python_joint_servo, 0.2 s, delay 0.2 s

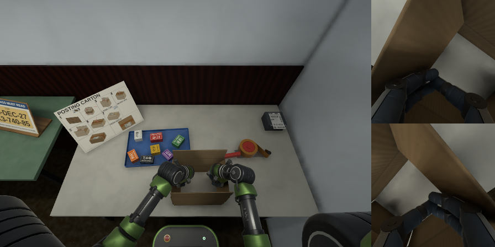R joints -2 -20 109 -143 64 -58, 371 -140 140, 0 8 -100, -62 -78 -6, 0, tips 0 -2 144, 12 2 146, -12 4 145. L joints -33 -13 104 17 -59 147, 366 13 136, 0 7 -100, 49 -87 -6, 0, tips 0 4 144, 12 -1 145, -12 -3 145. Torso joints 784. Base. Head 0 55. Camera 103 0 1019, 57 0 -82, 0 -100 0
right.servo_j([-0.032, -0.357, 1.910, -2.489, 1.122, -1.007])
right.gripper.move(0.000)
right.move_thumb(0.000, -0.002, 0.144)
right.move_index(0.012, 0.002, 0.146)
right.move_middle(-0.012, 0.004, 0.145)
left.servo_j([-0.577, -0.218, 1.816, 0.295, -1.028, 2.566])
left.gripper.move(0.000)
left.move_thumb(0.000, 0.004, 0.144)
left.move_index(0.012, -0.001, 0.145)
left.move_middle(-0.012, -0.003, 0.145)
torso.move(0.784)
base.move(0.000, 0.000, 0.000)
head.move(0.001, 0.960)

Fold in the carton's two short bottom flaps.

right.servo_j([-0.038, -0.355, 1.897, -2.518, 1.112, -1.007])
right.move_thumb(0.000, -0.003, 0.143)
right.move_index(0.012, 0.003, 0.146)
right.move_middle(-0.012, 0.006, 0.146)
left.servo_j([-0.578, -0.219, 1.801, 0.273, -1.026, 2.567])
left.move_thumb(0.000, 0.005, 0.143)
left.move_index(0.012, -0.002, 0.145)
left.move_middle(-0.012, -0.004, 0.145)
head.move(0.003, 0.960)
